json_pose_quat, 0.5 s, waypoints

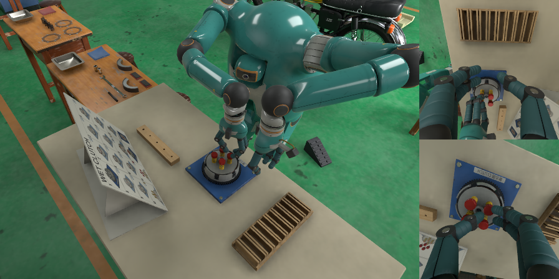R 404 198 123, 0 -1 -100, -38 92 0, 13, tips 0 -17 144, 12 12 145, -12 13 146. L 427 348 205, -1 1 -100, 100 -1 -1, 27, tips 0 23 145, 12 -22 146, -12 -22 146. Base. Camera 882 629 848, -46 -52 -72, -76 65 1
{"right": {"position": [0.404, 0.198, 0.123], "rotation": [0.002, 0.195, -0.981, 0.002], "gripper": 0.013, "thumb": [0.000, -0.017, 0.144], "index": [0.012, 0.012, 0.145], "middle": [-0.012, 0.013, 0.146]}, "left": {"position": [0.427, 0.348, 0.205], "rotation": [0.005, -0.709, -0.705, -0.001], "gripper": 0.027, "thumb": [0.000, 0.023, 0.145], "index": [0.012, -0.022, 0.146], "middle": [-0.012, -0.022, 0.146]}, "base": [0.000, 0.000, 0.000]}

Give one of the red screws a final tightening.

{"right": {"position": [0.422, 0.179, 0.125], "rotation": [-0.001, -0.370, -0.929, 0.002], "gripper": 0.021, "thumb": [0.000, -0.019, 0.145], "index": [0.012, 0.018, 0.146], "middle": [-0.012, 0.018, 0.147]}, "left": {"position": [0.427, 0.347, 0.205], "gripper": 0.028, "thumb": [0.000, 0.024, 0.145], "middle": [-0.012, -0.021, 0.146]}}
